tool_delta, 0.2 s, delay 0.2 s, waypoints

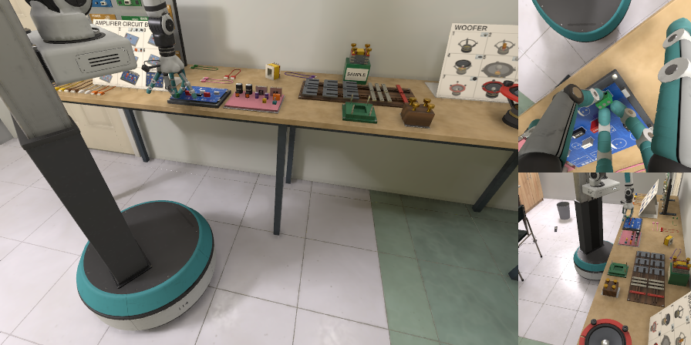R -355 415 1054, 0 100 0, 23 0 97, 17, tips 0 -17 147, 106 -35 135, 10 13 147, -10 13 147, -101 -33 139. Base. Camera 1239, 0 63 78, 100 1 0

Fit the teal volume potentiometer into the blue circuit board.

R483502480499500501501t500500500i507498494m500500500r499500500l489497491
